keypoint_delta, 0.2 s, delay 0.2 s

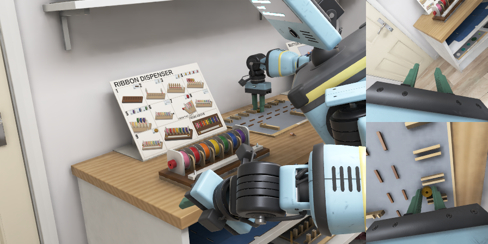R 295 500 1851, 0 100 -1, -68 1 73, 25. L -8 377 713, -46 50 73, 71 71 -4, 40. Base. Camera 523, -2 28 96, 100 8 0

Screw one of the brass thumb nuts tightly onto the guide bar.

R500495500491500510509500490 L500500500
